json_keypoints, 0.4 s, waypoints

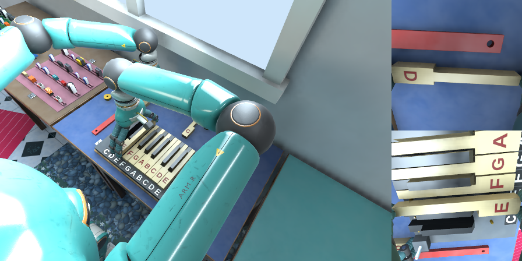R 398 57 62, -2 0 -100, -100 3 2, 126, tips 0 -82 141, 12 81 142, -12 81 142. L 581 168 13, -2 1 -100, 100 -1 -2, 126, tips 0 85 140, 12 -84 141, -12 -85 141. Base. Camera 188 -275 619, 50 29 -82, 59 -81 7
{"right": {"points": [399.6, 57.4, 181.9, 470.7, 55.0, 60.8, 324.7, 59.1, 63.1], "thumb": [0.0, -82.5, 140.7], "index": [11.5, 80.6, 142.5], "middle": [-11.5, 81.2, 142.1]}, "left": {"points": [582.9, 166.7, 133.1, 654.0, 167.1, 11.9, 507.9, 168.0, 14.2], "thumb": [0.0, 85.1, 139.5], "index": [11.5, -84.4, 140.7], "middle": [-11.5, -84.5, 140.6]}, "base": [0.0, 0.0, 0.000]}

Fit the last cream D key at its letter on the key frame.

{"right": {"points": [398.6, 56.3, 168.3, 470.4, 54.6, 47.5, 324.3, 58.5, 49.0], "thumb": [0.0, -65.2, 147.4], "index": [11.5, 67.0, 147.5], "middle": [-11.5, 68.3, 147.0]}, "left": {"points": [582.9, 166.5, 130.4, 654.0, 167.0, 9.3, 508.0, 167.9, 11.6], "thumb": [0.0, 66.8, 147.3], "index": [11.5, -68.4, 147.5], "middle": [-11.5, -69.3, 147.0]}}
